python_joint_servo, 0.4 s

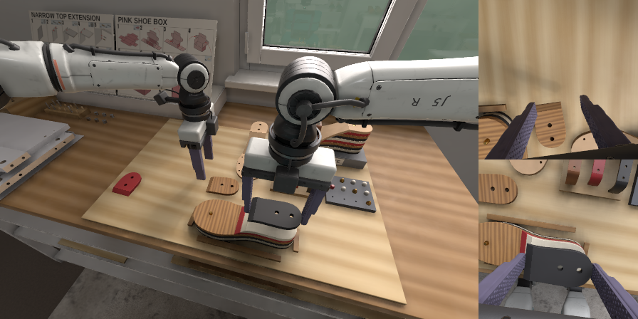R joints 105 17 -98 106 -77 82 89, 381 -17 117, 0 0 -100, -5 -100 0, 105. L joints 104 32 -112 85 103 -77 -40, 524 186 67, 0 0 -100, 100 3 0, 70. Torso joints 268. Base. Camera 150 15 481, 70 13 -70, 19 -98 0
right.servo_j([1.837, 0.301, -1.716, 1.845, -1.347, 1.438, 1.560])
right.gripper.move(0.105)
left.servo_j([1.809, 0.566, -1.955, 1.481, 1.795, -1.344, -0.694])
left.gripper.move(0.070)
torso.move(0.268)
base.move(0.000, 0.000, 0.000)

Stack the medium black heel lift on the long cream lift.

right.servo_j([1.823, 0.303, -1.727, 1.838, -1.354, 1.432, 1.566])
right.gripper.move(0.095)
